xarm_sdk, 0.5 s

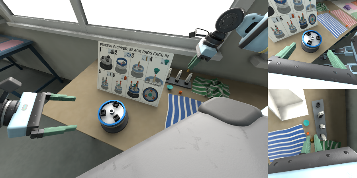R 432 -485 989, 13 12 -98, 72 -69 1, 13. L 411 106 989, -1 -78 -62, -100 2 0, 108. Base. Head -25 50. Camera 193 -33 1280, 58 -27 -77, -42 -91 0
right.set_servo_cartesian([432.5, -485.5, 988.6, 179.3, -10.1, 46.1])
right.set_gripper_position(100)
left.set_servo_cartesian([411.0, 106.4, 988.9, -179.9, -51.7, -91.1])
left.set_gripper_position(838)
base.move(0.0, 0.0, 0.0)
head.move(-24.9, 50.1)

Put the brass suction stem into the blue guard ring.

right.set_servo_cartesian([388.9, -442.3, 988.7, 179.8, -10.0, 33.1])
right.set_gripper_position(71)
left.set_servo_cartesian([411.2, 106.8, 988.8, -179.8, -51.7, -91.1])
head.move(-24.8, 50.1)
